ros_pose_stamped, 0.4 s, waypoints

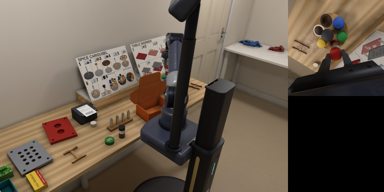R 472 -473 190, -1 0 -100, 54 84 0, 37. Base. Camera -522 916 902, 57 -65 -50, -73 -68 5
pose: {position: {x: 0.4723, y: -0.4730, z: 0.1900}, orientation: {x: -0.279, y: -0.960, z: -0.001, w: 0.004}}
gripper: {position: 0.0365}
base: {forward: 0.0000, left: 0.0000, turn_left: 0.000}

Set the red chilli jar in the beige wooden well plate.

pose: {position: {x: 0.4638, y: -0.4790, z: 0.1669}, orientation: {x: -0.280, y: -0.960, z: -0.001, w: 0.003}}
gripper: {position: 0.0246}
base: {forward: 0.0000, left: -0.0003, turn_left: 0.000}
